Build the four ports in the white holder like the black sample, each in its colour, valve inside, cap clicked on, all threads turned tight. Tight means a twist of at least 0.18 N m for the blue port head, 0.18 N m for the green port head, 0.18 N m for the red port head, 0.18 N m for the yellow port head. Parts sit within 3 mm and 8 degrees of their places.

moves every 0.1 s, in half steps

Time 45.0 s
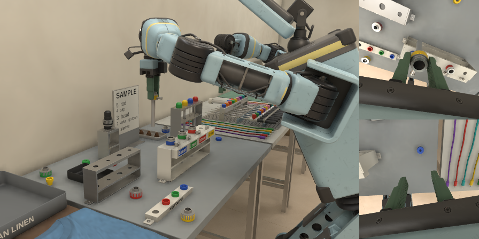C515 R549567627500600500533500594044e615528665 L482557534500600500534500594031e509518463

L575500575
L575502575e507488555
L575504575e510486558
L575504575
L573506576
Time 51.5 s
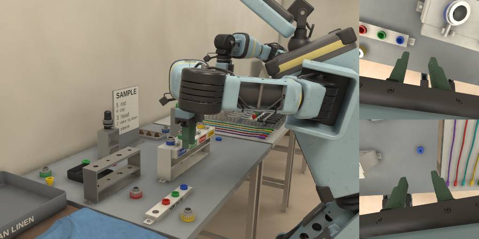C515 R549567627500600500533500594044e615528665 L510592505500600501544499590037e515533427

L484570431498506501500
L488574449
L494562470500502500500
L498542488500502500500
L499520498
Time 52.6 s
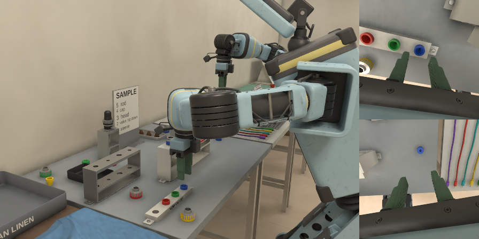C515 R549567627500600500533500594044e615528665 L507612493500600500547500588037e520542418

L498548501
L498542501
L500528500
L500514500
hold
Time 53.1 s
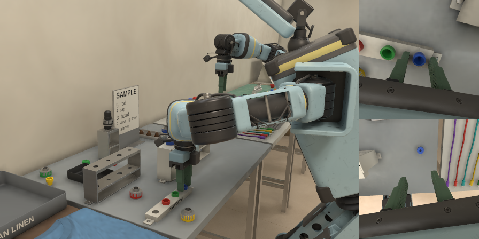C515 R549567627500600500533500594044e615528665 L507621493500600500547500588037e519546419

hold
L500500500500500500482
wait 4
L500500500500500500495
hold
hold
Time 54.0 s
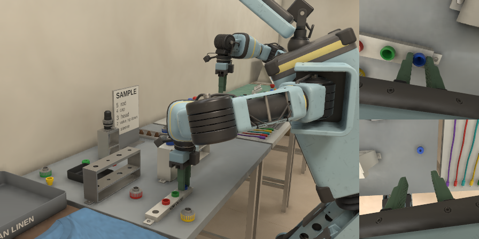C515 R549567627500600500533500594044e615528665 L507621493500600500547500588023e519546420

L500486500
L500466500
L499440503
L498418507e500462500
L493402517e494454513
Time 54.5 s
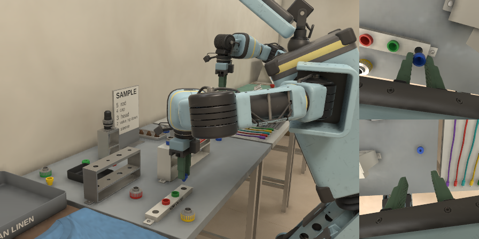C515 R549567627500600500533500594044e615528665 L507609494500600500547500588023e519541419

L489400529e488452521
L485406543
L481412553
L476418564
L472426571
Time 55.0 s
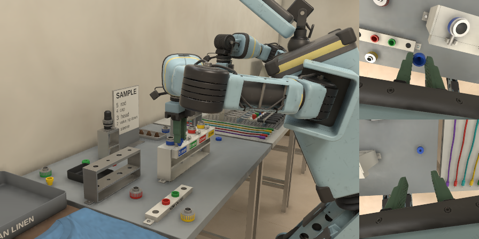C515 R549567627500600500533500594044e615528665 L502584506500600500547500588023e514529430

L473436575
L473446575
L478470563e486476564
L484494546
L491516522
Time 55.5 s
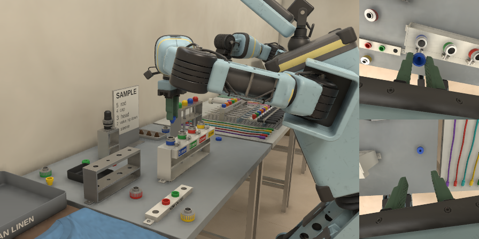C515 R549567627500600500533500594044e615528665 L496572523501600500548500588023e509523448

L496528506
L500518500
hold
L500502500
hold
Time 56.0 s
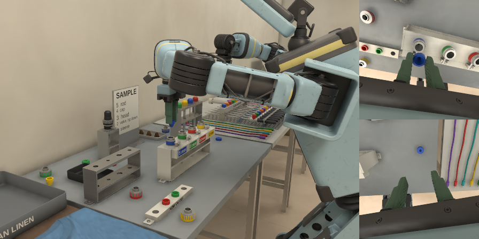C515 R549567627500600500533500594044e615528665 L496576524500600500548500588023e509525448

hold
hold
L499514498
L497530499
L497544499
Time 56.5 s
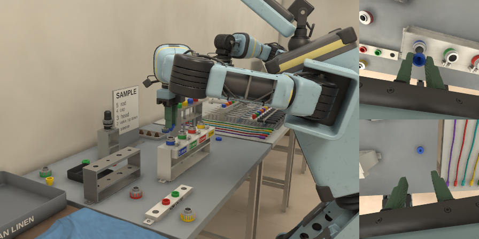C515 R549567627500600500533500594044e615528665 L495581524501600500547500588023e508527448

L498546501
L501542502
L502530499
L502516499
hold
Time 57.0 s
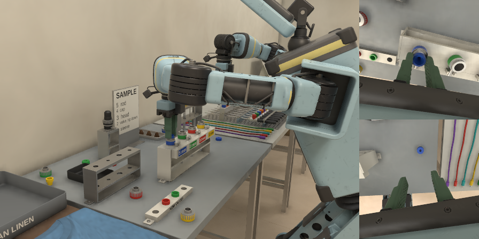C515 R549567627500600500533500594044e615528665 L496589524500600500547500588023e508531448

hold
L500500500500500500511
hold
hold
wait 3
L500486500
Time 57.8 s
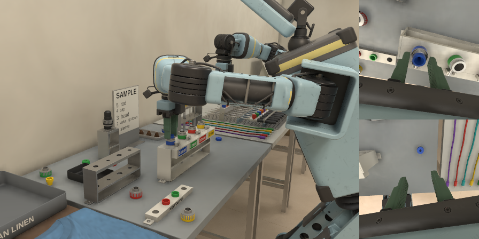C515 R549567627500600500533500594044e615528665 L496589524500600500547500588034e508531448

L501474496500500500503
L502474476e507482478
L506484451e513488453
L507502423e521504427
L510520408e529512414
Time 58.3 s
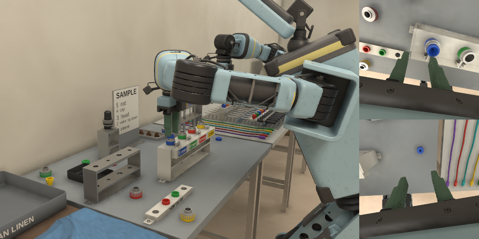C515 R549567627500600500533500594044e615529665 L497585514500600500547500588037e511529438

L512532401
L512540402
L511550405
L509556412
L508568427
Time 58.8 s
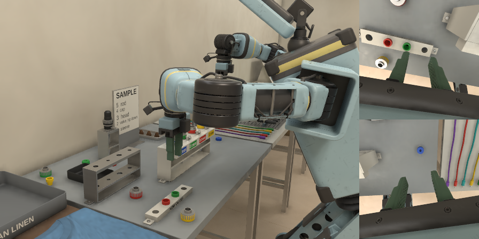C515 R549567627500600500533500594044e615528665 L500596488500600500547500588037e522536415

L506572445
L504560469
L502538487
L499518498
Le498492501
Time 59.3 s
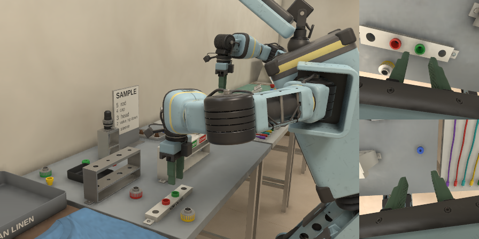C515 R549567627500600500533500594044e615528665 L501609480500600500547500588037e527542409

hold
hold
L500510500
L500522500
L500538500
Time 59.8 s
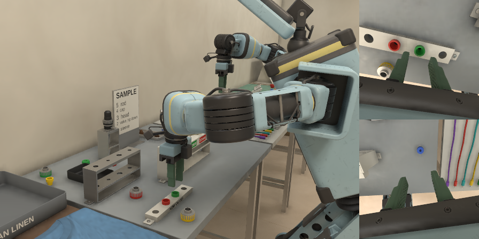C515 R549567627500600500533500594044e615529665 L500612481500600500547500588037e526541410

L501546502
L501540502
L501528502
L500514500
hold
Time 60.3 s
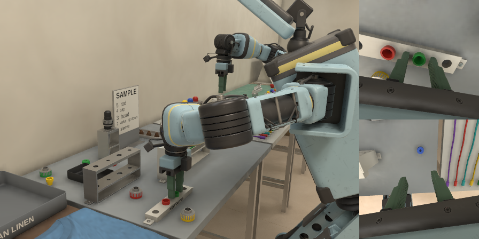C515 R549567627500600500533500594044e615529665 L501620481500600500547500588037e525545411

hold
L500500500500500500482
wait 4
L500500500500500500495
hold
hold
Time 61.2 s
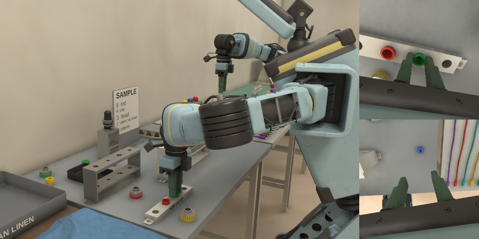C515 R549567627500600500533500594044e615529665 L500620481500600500547500588023e525545411

L500486500
L500470500
L499442504
L501420510
L503410527e489464517
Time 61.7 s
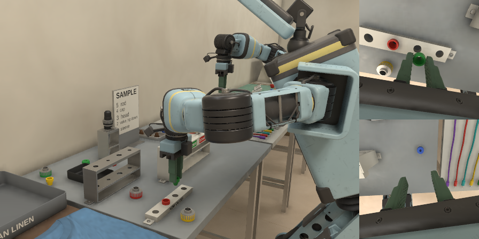C515 R549567627500600500533500594044e615529665 L501606482500600500547500588023e526541410

L503412544
L503418563
L506428572
L505436581
L507444587e461462575
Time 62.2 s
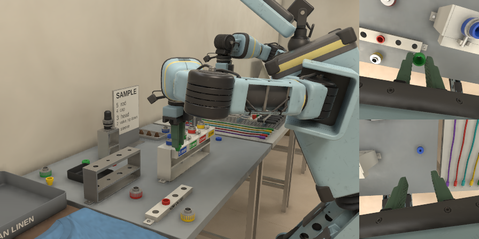C515 R549567627500600500533500594044e615528665 L502586501500600500547500588023e517532423

L506450591
L507454593
L508456595
L508462597
L507466597e486472594
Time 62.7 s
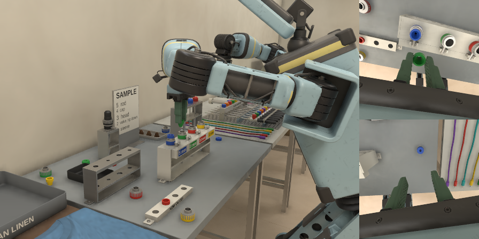C515 R549567627500600500533500594044e615528665 L504574526501600500548500588023e509524447

L507472593e492476592
L506488576e495490572
R500500500 L505508556e498498554
L502524529e497508529
L501524508
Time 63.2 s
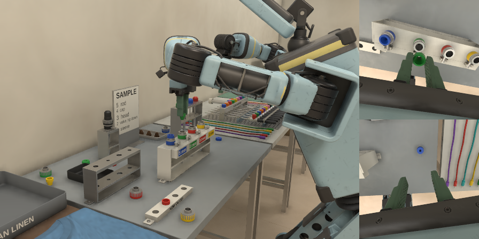C515 R549567627500600500533500594044e615528665 L505575542501600500547500588023e508522465

L499518498
hold
hold
hold
L502514499
L503530501
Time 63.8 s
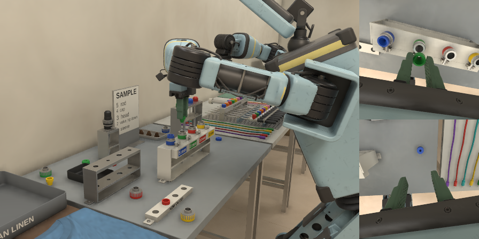C515 R549567627500600500533500594044e615528665 L505577542501600500548500588023e507523465

L503544501
L500548500
L500540500
L500530500
L500516500
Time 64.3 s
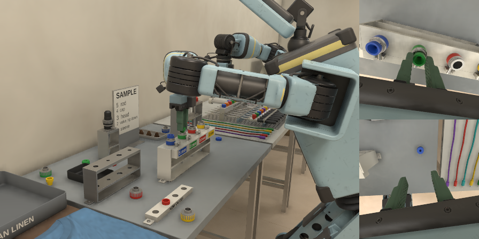C515 R549567627500600500533500594044e615528665 L505588542501600500548500588023e506529465

hold
L500500500
hold
L500500500500500500511
hold
hold
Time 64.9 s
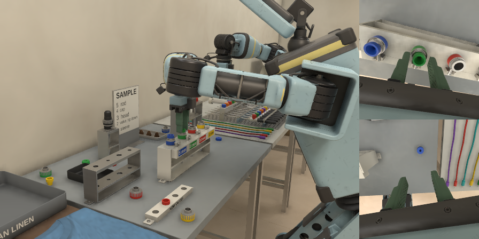C515 R549567627500600500533500594044e615528665 L505588542501600500548500588034e506529465

hold
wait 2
L500486500
L499470498500500500503
L497450486e505468485
L495440468
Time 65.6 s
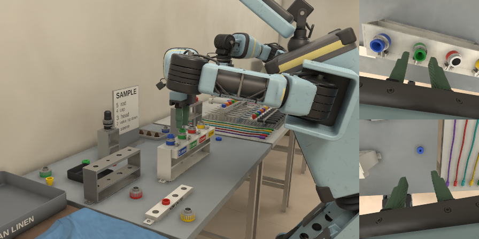C515 R549567627500600500533500594044e615528665 L505582541501600500548500588037e507526463

L490452442
L487480415
L485506403
L485522402
L485534403e523520407
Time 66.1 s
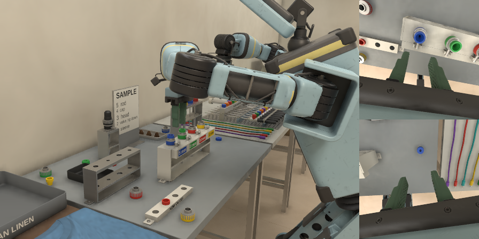C515 R549567627500600500533500594044e615528665 L502578519500600500548499588037e510526442

L486540405e528522412
L487544407e533526412
L487548407e536526422
L485548408
L485550410
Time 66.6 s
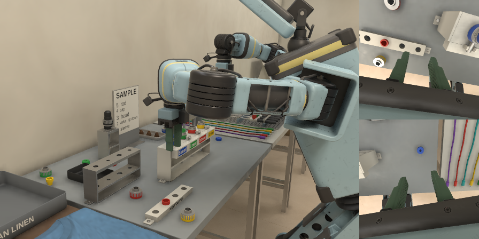C515 R549567627500600500533500594044e615528665 L498590494500600500548500588037e519533420

L488554411
L487554414
L487556420
L490554429
L494544453
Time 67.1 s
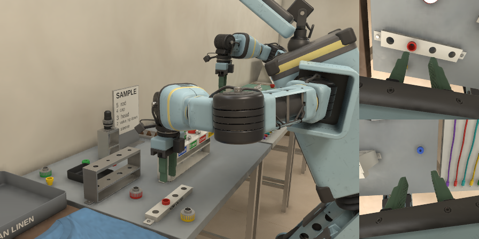C515 R549567627500600500533500594044e615528665 L495605471500600500548500588037e531540405

L496532476
L497516492
hold
L501500502
L500500500
L500502500
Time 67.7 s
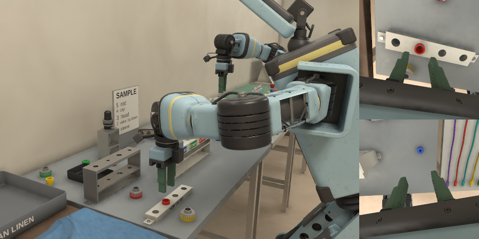C515 R549567627500600500533500594044e615528665 L494609468500600500547500588037e533542403

L498510501
L498522501
L499538503
L499548503e492506507
L498542501
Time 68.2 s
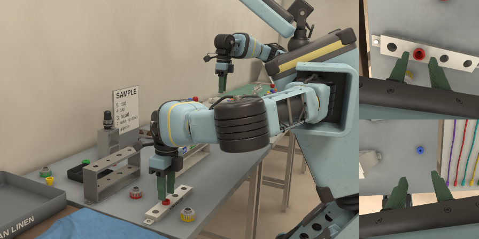C515 R549567627500600500533500594044e615528665 L494617469501600500548500588037e532544404

L498526501
hold
L500504500
hold
L500500500500500500482
L500500500
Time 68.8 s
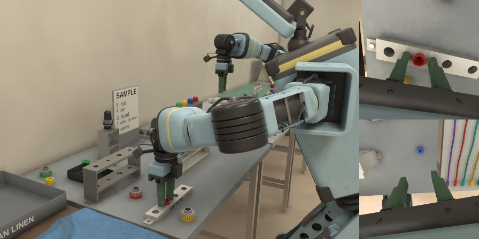C515 R549567627500600500533500594044e615528665 L494621469500600500547500588036e531544405

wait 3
L500500500500500500495
hold
hold
L500486500
L501468502
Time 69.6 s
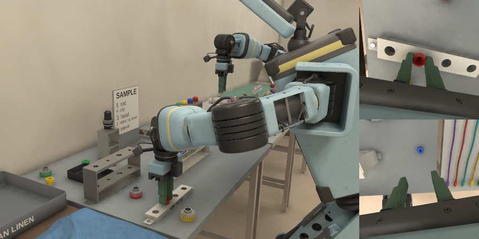C515 R549567627500600500533500594044e615528665 L494618469500600500547500588023e531544405

L502444512
L505424528
L511420549
L516426571e465470538
L518434583e456470549
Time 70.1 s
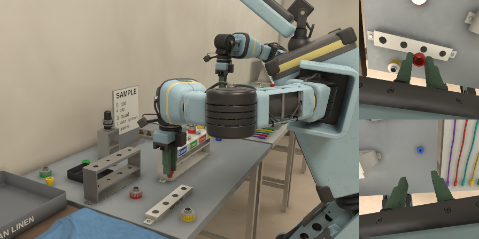C515 R549567627500600500533500594044e615528665 L496599481500600500548500588023e527539409

L520442586e453470561
L523448589e454474567
L520444595e457468570
L522454594e458470580
L520452595
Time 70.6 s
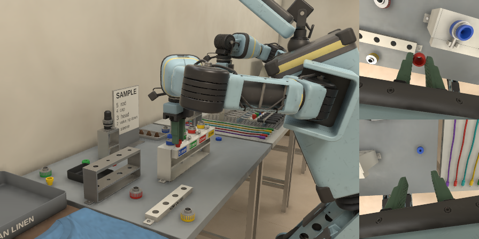C515 R549567627500600500533500594044e615528665 L502585506500600500548500588023e515530428

L522456594
L523456596
L524458598e480470594
L524460598e488464598
L522464598
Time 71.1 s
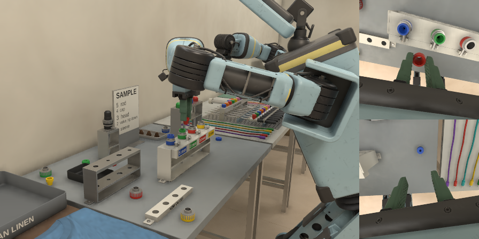C515 R549567627500600500533500594044e615528665 L509574532501600500548500588023e509522453

L522468598
L524474600
L524482598
L520506582
L513526561e507508557
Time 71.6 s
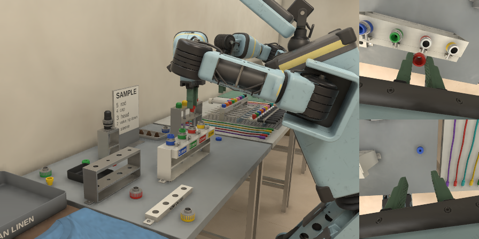C515 R549567627500600500533500594044e615528665 L515571556501600499548500588023e509519478

L505536532e504508528
L501532510e500510511
L500520500e497510497
Le497508499
hold
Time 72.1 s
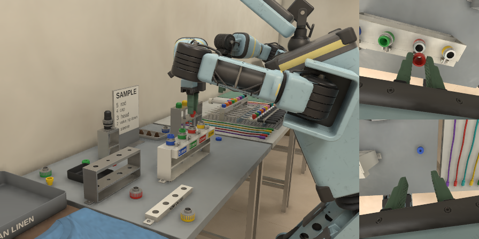C515 R549567627500600500533500594044e615528665 L515576559501600500548500588023e510522482

hold
L500514500
L500532500
L500546500
L500548500
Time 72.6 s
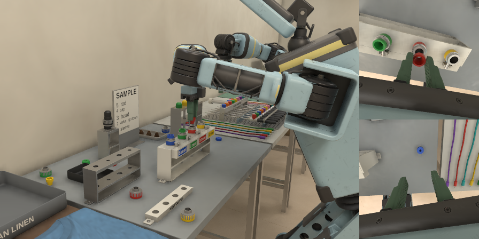C515 R549567627500600500533500594044e615528665 L515583559501600500548500588023e509525482

L500540500
L502530499
L502516499
L500506500
Le501494504
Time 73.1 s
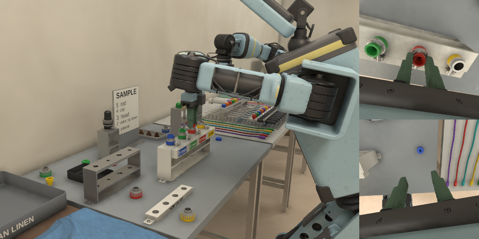C515 R549567627500600500533500594044e615528665 L515589559501600500548500588023e508529483

hold
hold
L500500500
hold
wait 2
L500500500500500500511
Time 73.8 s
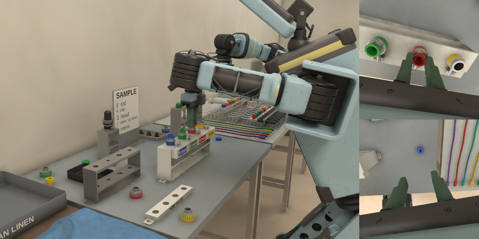C515 R549567627500600500533500594044e615528665 L515589559501600500548500588023e508528483

hold
hold
hold
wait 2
L500486500
L497470497501500502516
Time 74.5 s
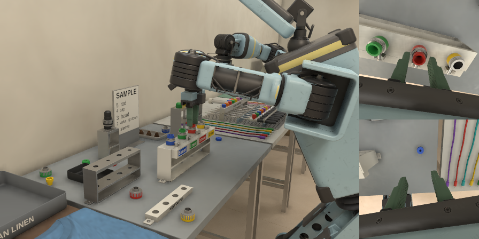C515 R549567627500600500533500594044e615528665 L515587559501600500548500588035e508528483

L486454477
L473448452
L458458430499500498500
L447472415e496490415
L444486407e499494411
